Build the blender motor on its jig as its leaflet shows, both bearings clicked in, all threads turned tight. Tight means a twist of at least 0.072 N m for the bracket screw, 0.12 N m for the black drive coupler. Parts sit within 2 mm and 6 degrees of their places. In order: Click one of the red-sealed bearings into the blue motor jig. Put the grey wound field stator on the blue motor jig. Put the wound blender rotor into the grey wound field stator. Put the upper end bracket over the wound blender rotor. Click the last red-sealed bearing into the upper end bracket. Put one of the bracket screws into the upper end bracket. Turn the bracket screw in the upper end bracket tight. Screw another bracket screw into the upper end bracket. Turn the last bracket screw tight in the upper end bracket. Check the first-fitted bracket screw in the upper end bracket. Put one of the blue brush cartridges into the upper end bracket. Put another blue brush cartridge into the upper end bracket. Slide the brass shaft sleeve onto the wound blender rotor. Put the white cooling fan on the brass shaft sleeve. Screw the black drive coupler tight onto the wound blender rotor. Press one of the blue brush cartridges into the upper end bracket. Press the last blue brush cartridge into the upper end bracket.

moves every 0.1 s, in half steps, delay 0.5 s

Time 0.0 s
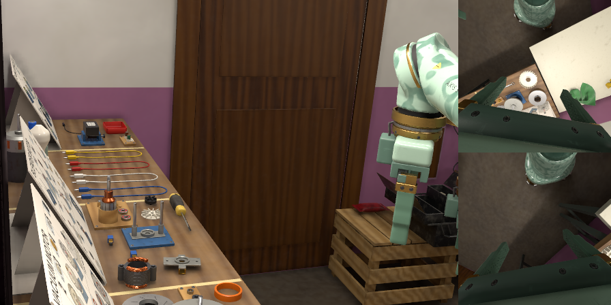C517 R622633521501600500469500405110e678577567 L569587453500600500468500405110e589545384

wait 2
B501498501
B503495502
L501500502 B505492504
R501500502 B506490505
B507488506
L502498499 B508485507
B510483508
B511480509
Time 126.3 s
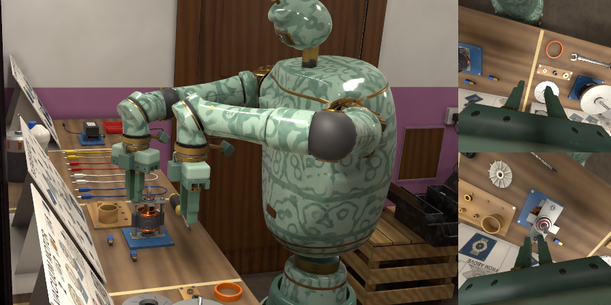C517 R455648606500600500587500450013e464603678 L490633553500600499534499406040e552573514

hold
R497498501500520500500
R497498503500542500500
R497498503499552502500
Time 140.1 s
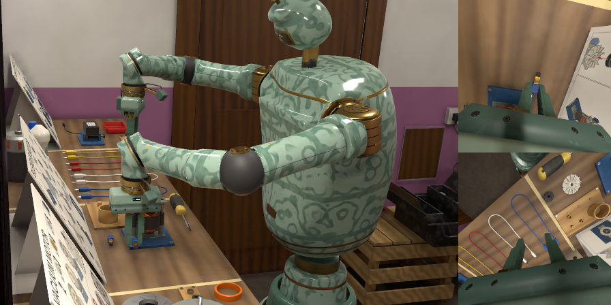C517 R442633684500600500495500400041e476590747 L458659589500600500404500471013e514596544

L498496606502496501500
L497540597
L497566576501498503500
L500570545
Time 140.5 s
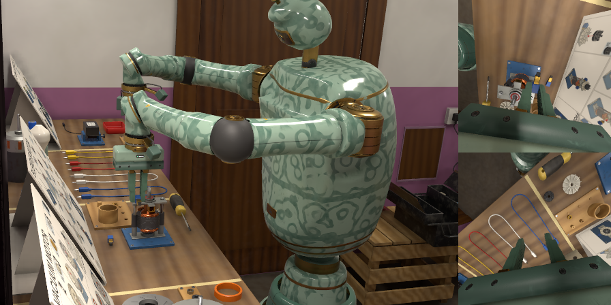C517 R442634684500600500495500400041e476590747 L458639603501600500405500469013e508583553

L502556518
L501532503
L500512500500500500500
hold
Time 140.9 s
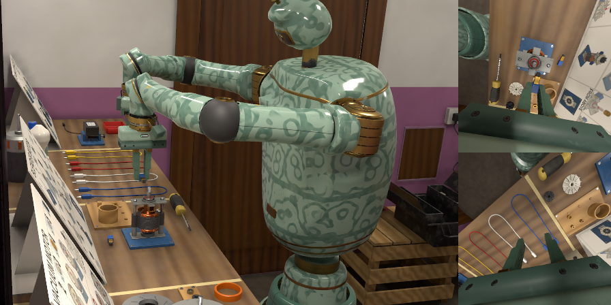C517 R442634684500600500495500400041e476590747 L458641623501600500406501467013e503586568

hold
L503500499
L504502495
L505502491
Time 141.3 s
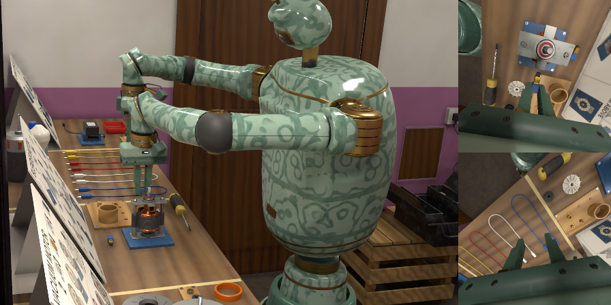C517 R442633684500600500495500400041e476590747 L457651627500600500406500466013e503591570

L506502490500498500500
L506500490
L504498489
L505498487
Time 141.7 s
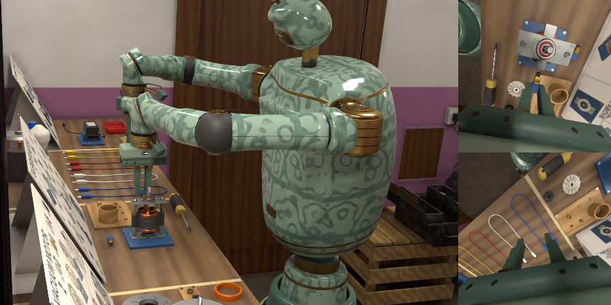C517 R442633684500600500495500400041e476590747 L458651627500600500406500466013e503591570

L503498499500500500500
L499498508500500500500
hold
hold
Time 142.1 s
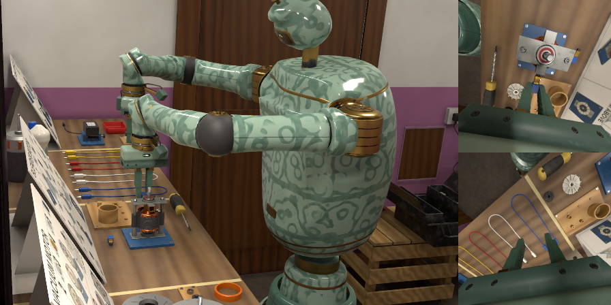C517 R442634684500600500495500400041e476590747 L458651626500600501406500465013e503591568

hold
hold
hold
L501496498
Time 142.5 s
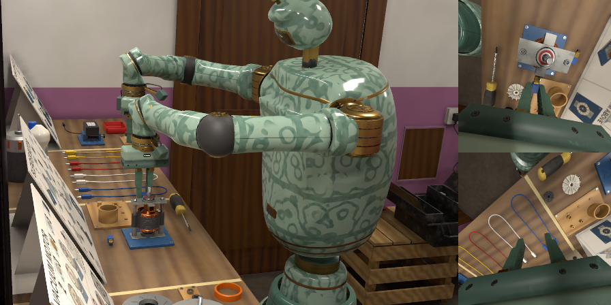C517 R442634684500600500495500400041e476590747 L458651626500600500406500465013e503591568

L501492496499502502500
L501498496
L501510496
L503506497
L505494498
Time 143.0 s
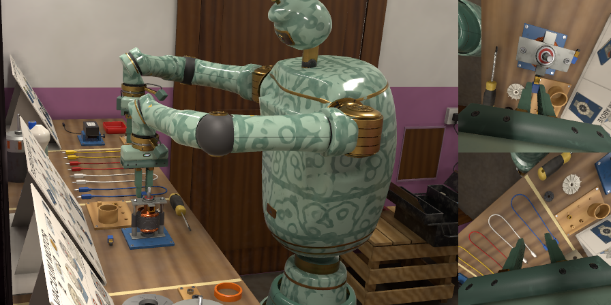C517 R442634684500600500495500400041e476590747 L458651626500600500406500465013e503591568

L501496496500500500500
L496502494
L499504497
L508498501
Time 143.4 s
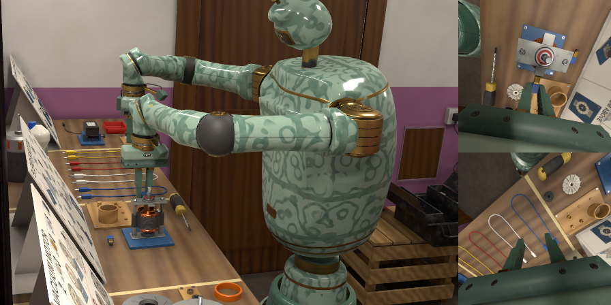C517 R442633684500600500495500400041e476590747 L459652625500600500406500466013e503591567

L507496498
L498496495
L498500495
L506504500
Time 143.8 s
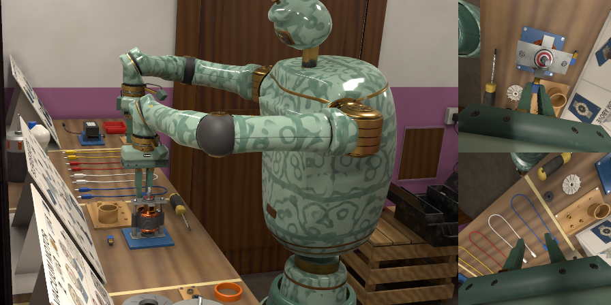C517 R442633684500600500495500400041e476590747 L458652624500600500406500466013e503591567

L504502500
L499496497
L499500497
L504506500
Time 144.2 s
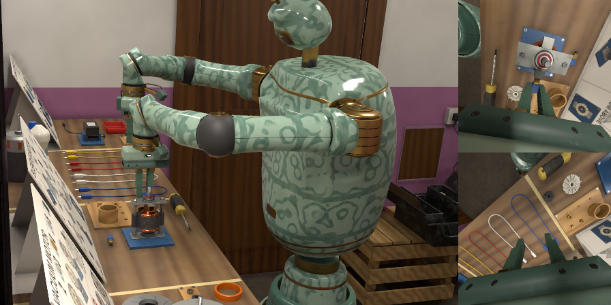C517 R442633684500600500495500400041e476590747 L459651624500600500406500466013e504591566

L504504500
L503496499
L501498498
L499506497
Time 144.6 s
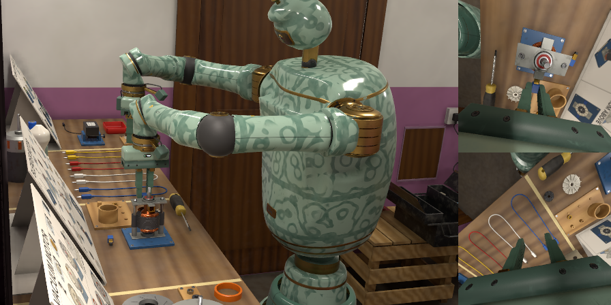C517 R442633684500600500495500400041e476590747 L459651623500600500406500466013e504591566

L503504499
L507496498
L503498497
L497504497
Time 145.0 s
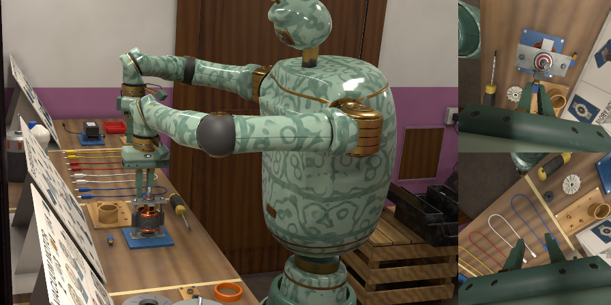C517 R442634684500600500495500400041e476590747 L459651623500600500406500466013e504591566

hold
L501502498
L503500499
hold
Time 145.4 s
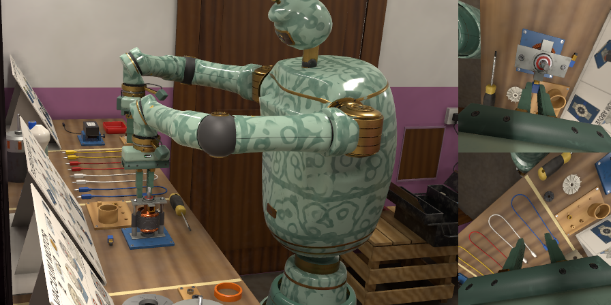C517 R442634684500600500495500400041e476590747 L459651623499600500406499466013e504590565

hold
hold
hold
L503500497
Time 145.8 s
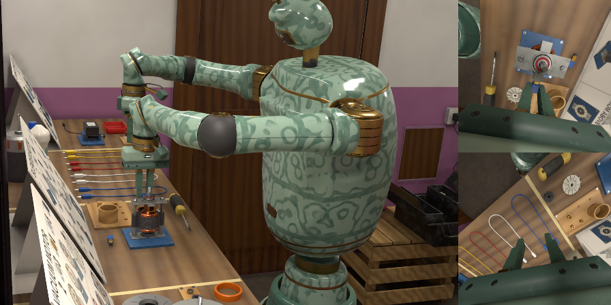C517 R442634684500600500495500400041e476590747 L459651623500600500406500466013e504591565

L505500493
L504500491
L504500491
L505500491
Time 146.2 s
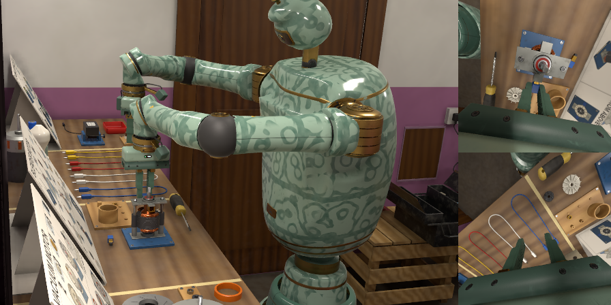C517 R442633684500600500495500400041e476590747 L459651622500600500406500466013e504591565

L505500491
L505500491
L500500500
hold
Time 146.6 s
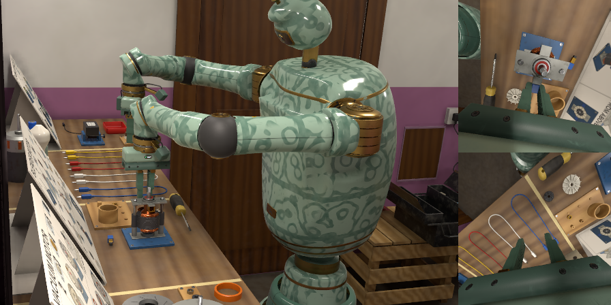C517 R442633684500600500495500400041e476590747 L460651621500600500406500466013e504591563

hold
hold
hold
hold
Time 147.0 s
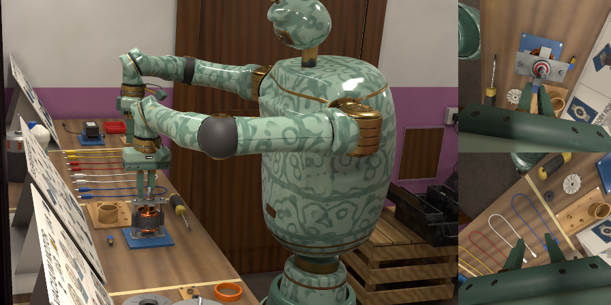C517 R442634685500600500495499400041e476590747 L460651621500600500406500466013e505591563

L503500499500500500513
L503494499
L498470499501500498500
L490448492505502498503
L465450469517506494500
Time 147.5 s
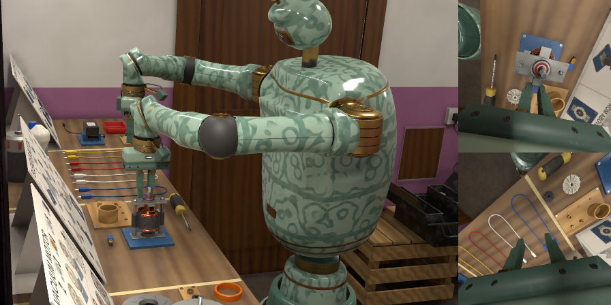C517 R442633684500600500495500400041e476590747 L460651621500600500406500466013e505591563

L440472445530508488500
L432514436534510485500
L440550443528510487500
L454580457523508491500
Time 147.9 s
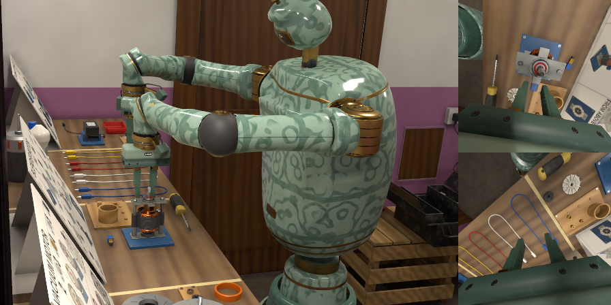C517 R442633684500600500495500400041e476590747 L458644620501600503405502467029e505588563

L465592469517504494500
L478584479510502497500
L487560489504502500500
L495532496
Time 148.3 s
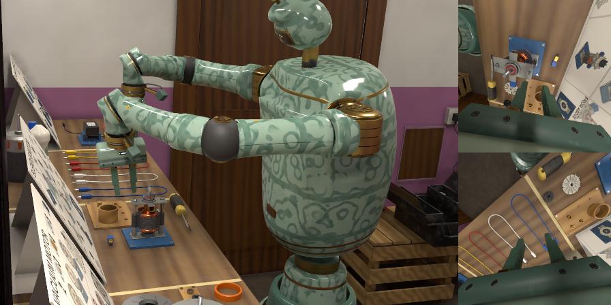C517 R442634684500600500495500400041e476590747 L446647608511597522405517475029e505595563

hold
hold
hold
hold
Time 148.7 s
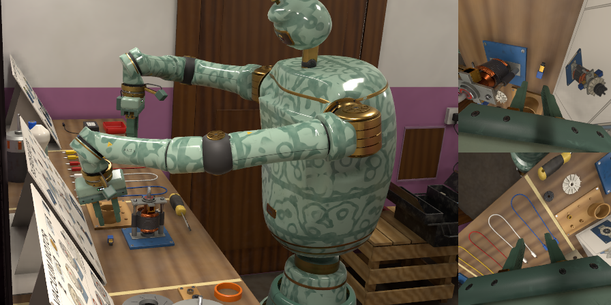C517 R442634684500600500495500400041e476590747 L441663603516594530405523479029e503603574

hold
hold
hold
hold
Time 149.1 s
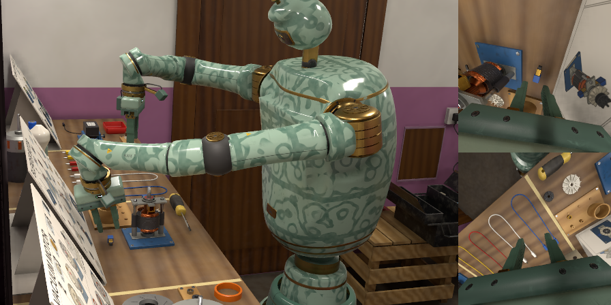C517 R442634684500600500495500400041e476590747 L441665603515594530405522479029e503604574

L503512503500502500500
L505526504500504500500
L506530502500504500500
L504524500
L504514501
L502504501500500500478
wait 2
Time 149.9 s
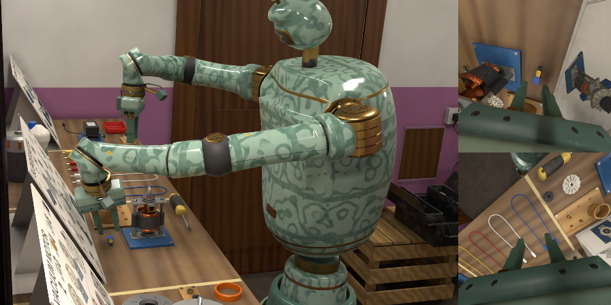C517 R442634684500600500495500400041e476590747 L441668604516594530404522481029e504606576

hold
L502496501
L502472501
L503444499500504500500
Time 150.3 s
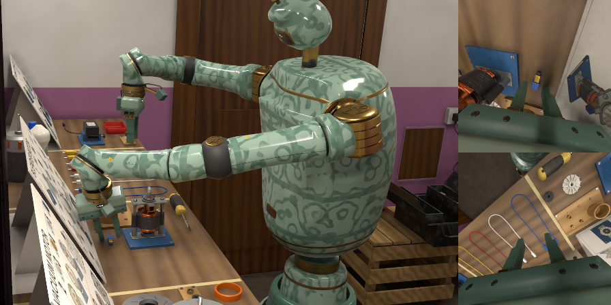C517 R442633684500600500495500400041e476590747 L442671604516594530404522481014e504606577

L510420495501526503500
L521412495501548503500
L526416493501564503500e497456492
L530426490500574504500e493460495
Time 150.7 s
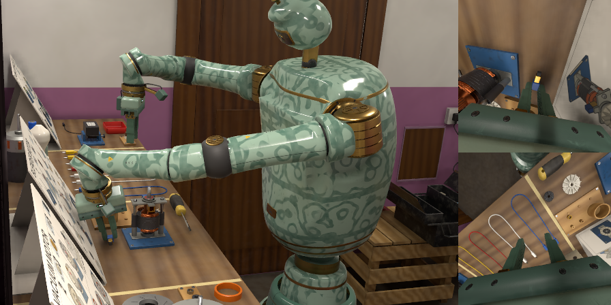C517 R442634684500600500495500400041e476590747 L442670604516594530404522481013e504606575

L532442489500578504500e496472494
L530460490501578503500e501484496
L530478490503576503500e501494492
L528488489503576503500
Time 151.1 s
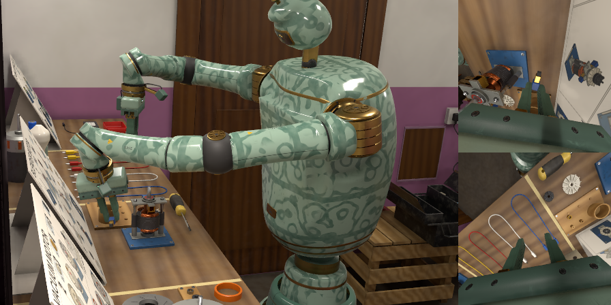C517 R442633684500600500495500400041e476590747 L444654603520594526402520503013e503599571

L528492489503576503500
L528496489504576501500
L526498488506576502500e504500478
L525496490506576502500e507494475
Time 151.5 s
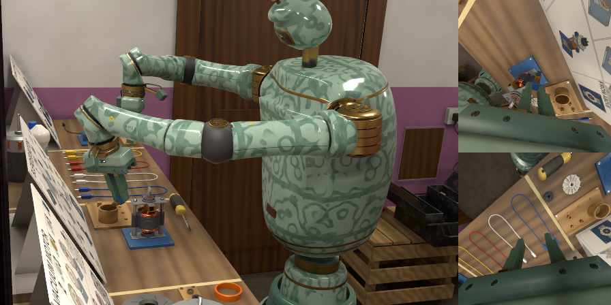C517 R442634684500600500495500400041e476590747 L450643601528595513418516555013e503595568

L525496490506576500500e507486475
L527496491504576500500e507488475
L525498490505574498500e508486473
L525496490505574498500e508486473
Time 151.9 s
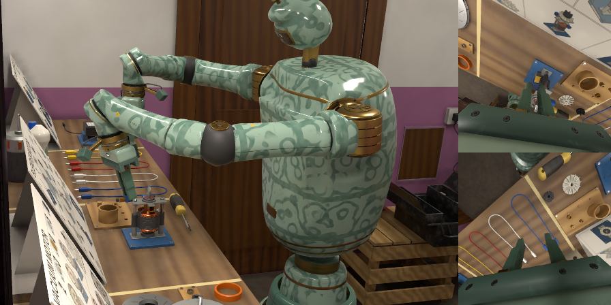C517 R442634684500600500495500400041e476590747 L456642599529596500459512590013e504596565

L524496492506574496500e509488476
L524498492506576496500e511496476
L524500492504576495500e511500476
L523502491504574495500e512502475
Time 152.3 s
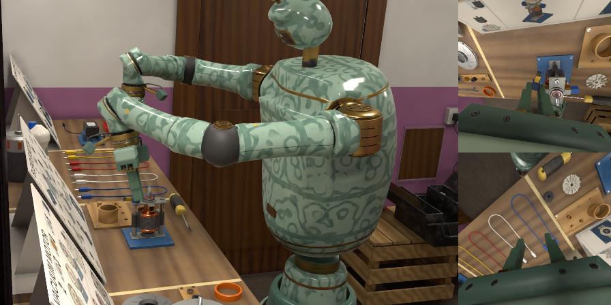C517 R442634684500600500495500400041e476590747 L461642596524596488513509599013e506593559

L523510491504572495500e511504476
L520518493502568494500e512518479
L515532495501544496500
L507540498501518498500
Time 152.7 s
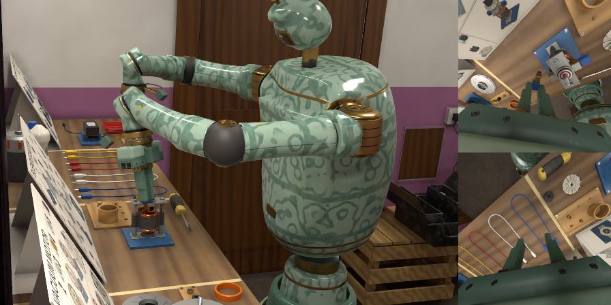C517 R442633684500600500495500400041e476590747 L466641595517596480563504578013e508592554

L502530501
hold
hold
hold
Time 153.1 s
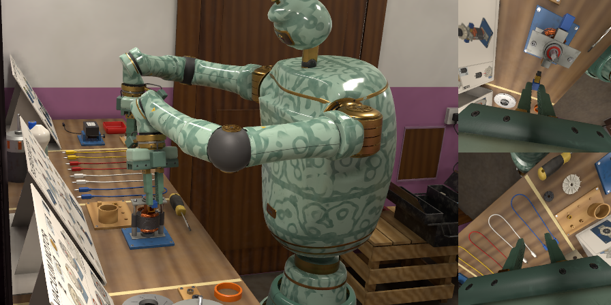C517 R442633684500600500495500400041e476590747 L470644593509597476593501537013e511596549

hold
L497498503
L495498507500502500500
L496498511
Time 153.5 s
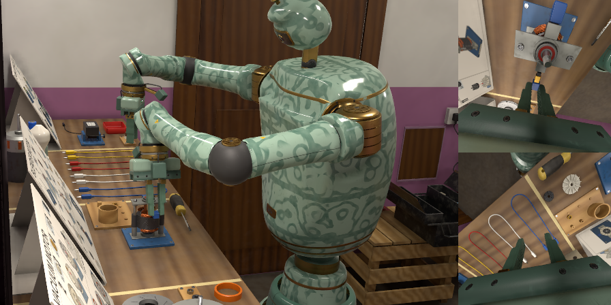C517 R442633684500600500495500400041e476590747 L470649593509597475594500534013e511600549

L496498511
L496498509
L498498510
L498500510
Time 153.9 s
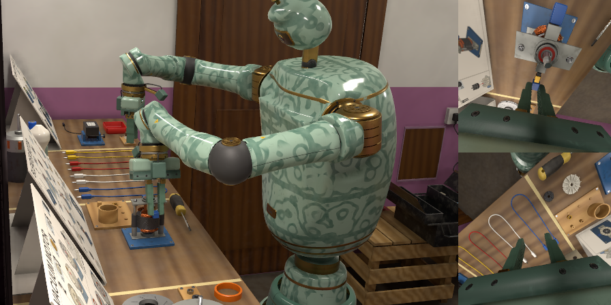C517 R442633684500600500495500400041e476590747 L470649594509597475594500534013e510599550

L498500512
L497498514
L502498494
L504498489
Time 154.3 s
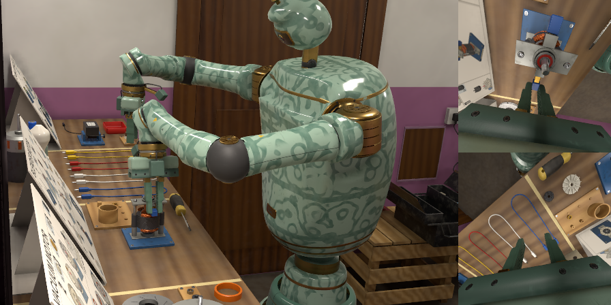C517 R442633684500600500495500400041e476590747 L469649596509596475594500533013e509599552

hold
hold
hold
hold
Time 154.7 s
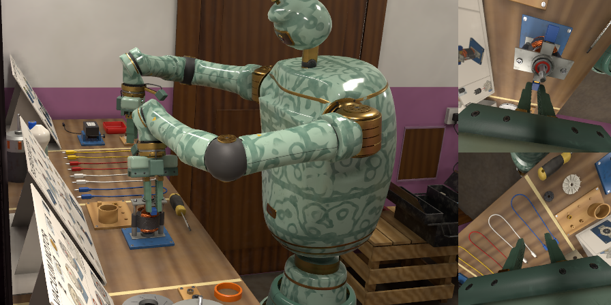C517 R442634684500600500495500400041e476590747 L468649597509596475594500533013e509599553

L501496503
L501492503
L501494503502500501500
L502502505
L500504504
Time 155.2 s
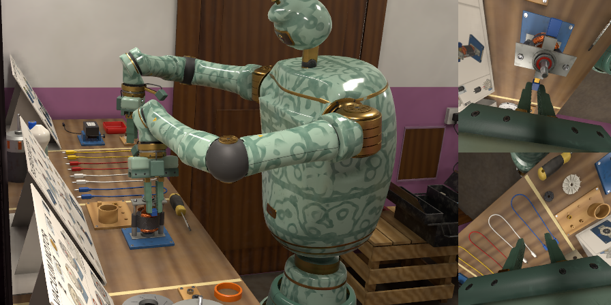C517 R442633684500600500495500400041e476590747 L469649596509597475594500533013e509599553

L497496501
L498494499
L504500501
L503500503
L495498502
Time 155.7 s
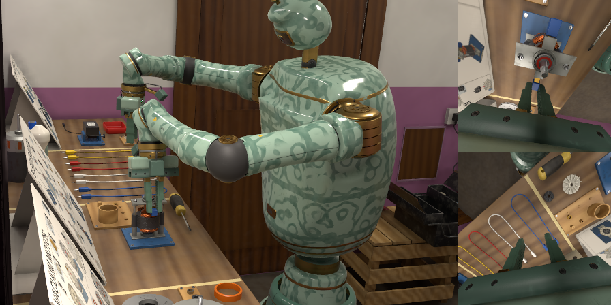C517 R442633684500600500495500400041e476590747 L469649596508597476594500534013e509600553

L495496502
L503496503
L503498503
L497502501
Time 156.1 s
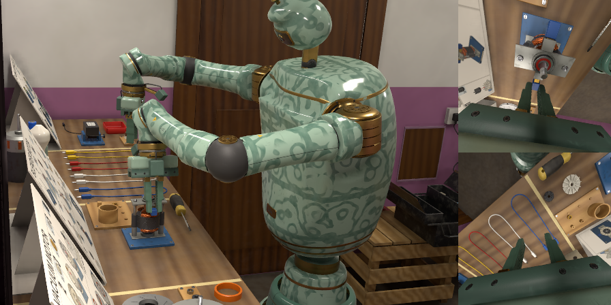C517 R442634684500600500495500400041e476590747 L469649597508597476594500533013e509599553

L496500500
L502494501
L504494501
L499502502
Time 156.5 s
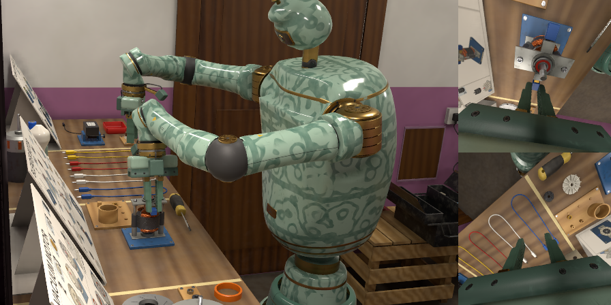C517 R442634684500600500495500400041e476590747 L468649597508597476594500533013e509599553

hold
L499492504
L500494504
L500502504
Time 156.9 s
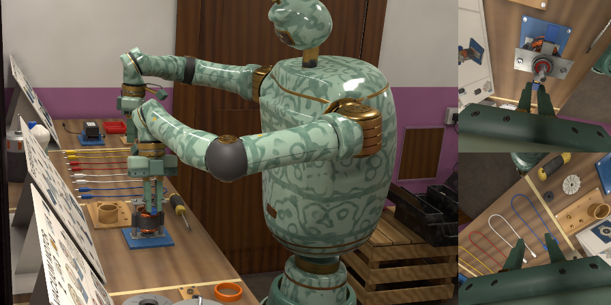C517 R442634684500600500495500400041e476590747 L468649597508597476594500533013e509599554

hold
L497494501
L497494501
L503500503
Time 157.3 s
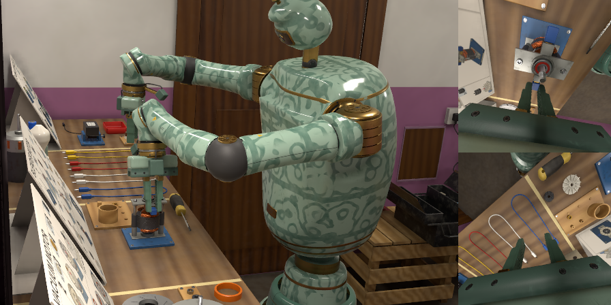C517 R442634684500600500495500400041e476590747 L468649598509597476594500533013e509599554

hold
L501498503
L499498502
L499498502
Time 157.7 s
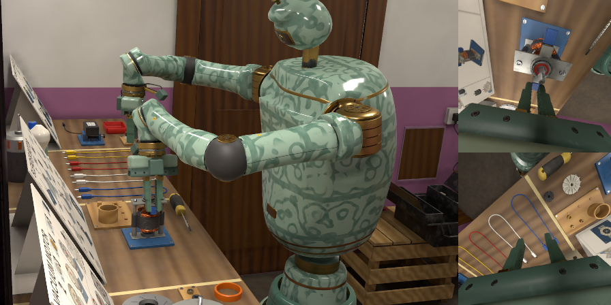C517 R442634684500600500495500400041e476590747 L468649598509597476594500533013e508599555

hold
hold
hold
R498518482500498500500 L500498500500500500513
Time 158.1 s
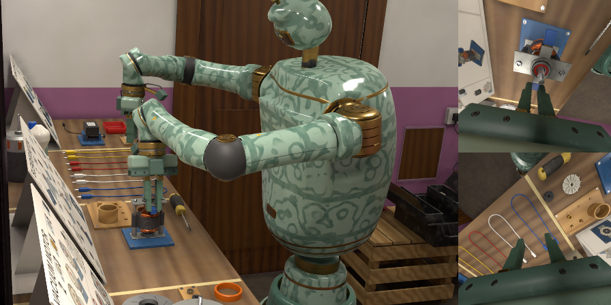C517 R442634684500600500495500400041e476590747 L468649599509597476594500534013e508599555

R493538461500496500496 L503494499
R489560440500492500500 L504474495500496500500
R487570429500492500500 L510454485502488501504
R487578422500490500500 L525454456507468505500
R488580420499490502496 L542466424512446507503
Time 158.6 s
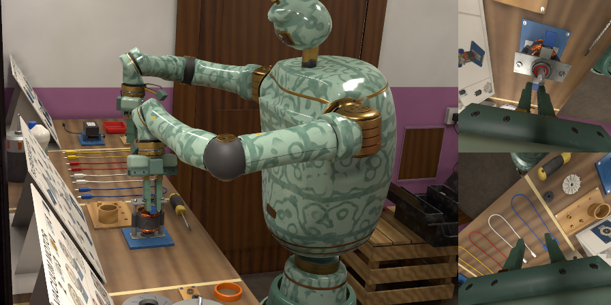C517 R442634684500600500495500400041e475591746 L468649599508597476594500533013e508599555

R488578420499490502500 L552476404514434508500
R487570427499492502500 L553478400514430509503
R490556443497494501500 L551480400511428511500
R494540459497496501500 L550480402508428512503
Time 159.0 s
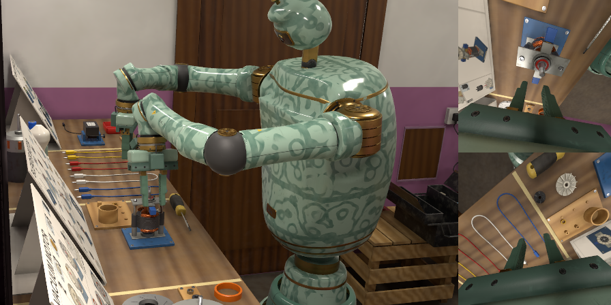C517 R439647671501600500501500400037e468599735 L469643597509597477592500539030e510593549

R497520480 L549480405506432513500
R500506494499498502500 L545482410506438513500
R500498500 L536486428503450510500
L526490448502464507500
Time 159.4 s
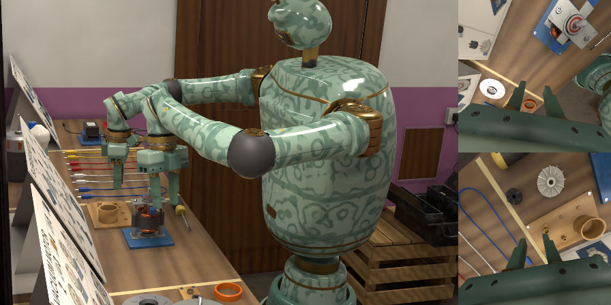C517 R436663656501600501507500400033e465608721 L479638577509599491564500577036e527589528

L513494473501480503500
L504498491500494500500
hold
hold
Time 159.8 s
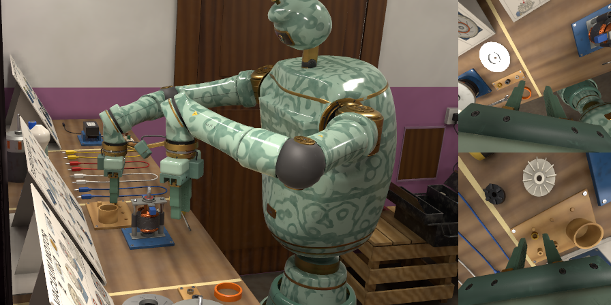C517 R436667652500600500509500400033e465610718 L488634558502600500523500597039e547587515

R504510500
R504520500500502500500 L503498499
R504522500
R502516501
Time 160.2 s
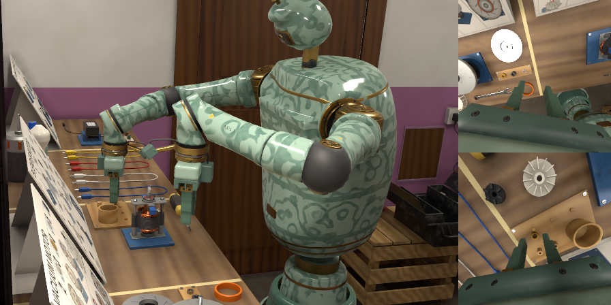C517 R436667652500600500509500400033e465610718 L490633553500600500511500599039e550587513

R500508500
R500502500500500500475
hold
hold
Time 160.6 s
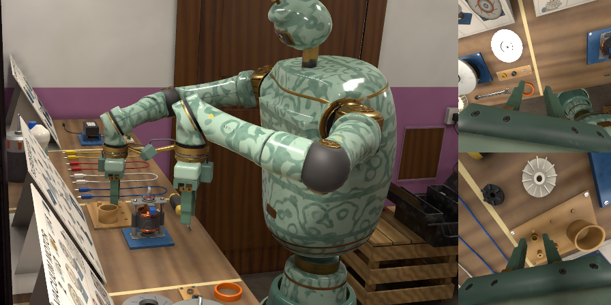C517 R436669652500600500508500400033e465611718 L490633553500600500511500599039e551587513

hold
R502494501
R507470494
R513444483500496500500
